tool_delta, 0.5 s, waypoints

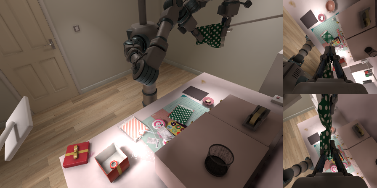R 280 232 751, 68 72 14, 19 0 -98, 2. L 403 225 771, -1 100 0, 12 0 -99, 2. Base. Camera 817, -5 60 80, 100 9 0

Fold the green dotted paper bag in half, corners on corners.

R493501493500499500498 L501499499501501492498 B500500500
